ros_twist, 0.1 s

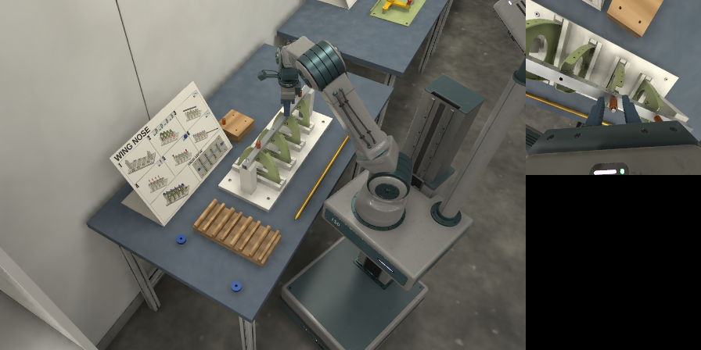R 6 -477 188, -1 0 -100, -66 -75 1, 32. Base. Camera 829 341 1255, -41 -47 -78, -75 66 0

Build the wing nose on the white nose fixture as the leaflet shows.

twist: {linear: {x: 0.004, y: -0.001, z: 0.066}, angular: {x: 0.00, y: 0.00, z: 0.00}}
gripper: {position: 0.032}
cmd_vel: {linear: {x: 0.000, y: 0.000}, angular: {z: 0.00}}
